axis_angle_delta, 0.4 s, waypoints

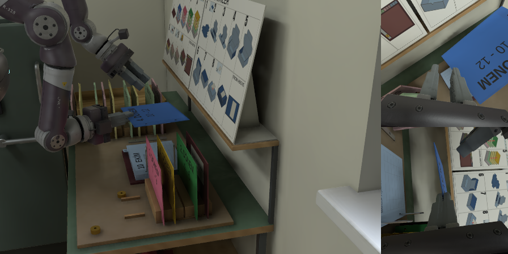R 467 -99 955, 89 46 -2, -1 8 100, 1. L 528 30 1014, 70 -20 -68, -57 -73 -37, 24. Base. Camera 374 -1288 1391, 21 91 -37, 97 -23 -2

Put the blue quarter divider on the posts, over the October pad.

right position: -0.2 5.0 -5.1; rotation: 0.64 0.34 -0.69 2.2; gripper: 0.0
left position: 0.0 0.0 0.0
base: 0.0 0.0 0.0
